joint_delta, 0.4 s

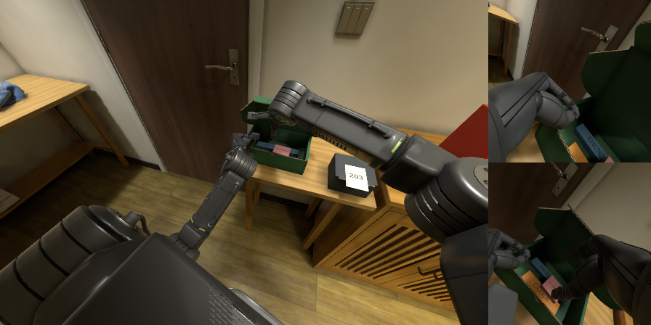R joints 91 -9 -86 70 50 -66 60, 561 217 165, 16 9 -98, 87 45 19, 41, tips 13 3 105, 13 76 106, 5 37 62, -9 34 55, -18 32 50. L joints 7 11 -4 121 -31 -69 112, 560 302 91, 91 -11 -40, -12 -99 0, 0, tips 13 -31 102, 15 -37 103, 5 -37 59, -8 -34 53, -17 -33 48. Torso joints 635. Base. Camera 120 45 505, 57 37 -73, 54 -84 0

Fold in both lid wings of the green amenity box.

R486573488618443498613481t500513500i500484500m500500500r500500500l500500500 L509570544529600514446517t500514501i498476503m500500503r500500502l500500501 T503 B500500500
